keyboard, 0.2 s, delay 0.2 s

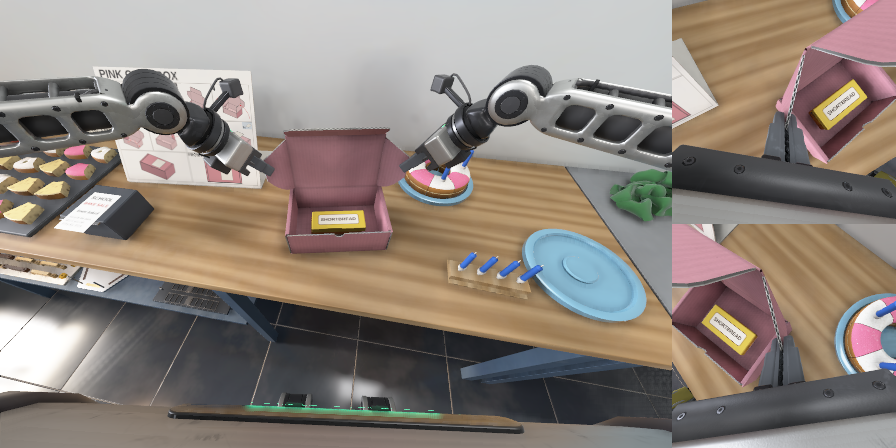R 154 307 402, -44 82 37, 65 0 76, 2. L -148 308 390, 41 82 40, 70 0 -72, 2. Base. Head 2 52. Camera 480, 0 79 62, 100 0 0

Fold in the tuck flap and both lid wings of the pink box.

R> a7 s6 e8 x2 L> d8 s5 q8 x2
